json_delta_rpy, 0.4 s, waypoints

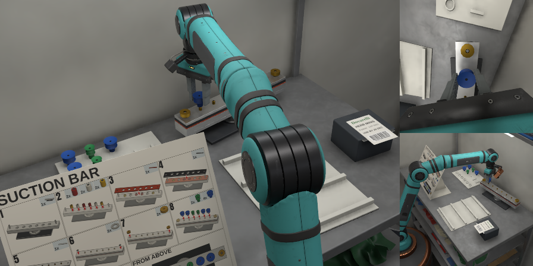R 775 -338 130, 0 -1 -100, 98 21 0, 36. Base. Camera -123 393 849, 63 -51 -59, -65 -76 -4

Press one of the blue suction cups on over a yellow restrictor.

{"arm": {"position": {"x": 0.0, "y": 0.0, "z": -10.0}, "rotation": {"roll": 0.6, "pitch": 0.1, "yaw": 0.0}, "grip": 0.24}, "base": {"forward": 0.1, "left": 0.4, "turn_left": 0.0}}
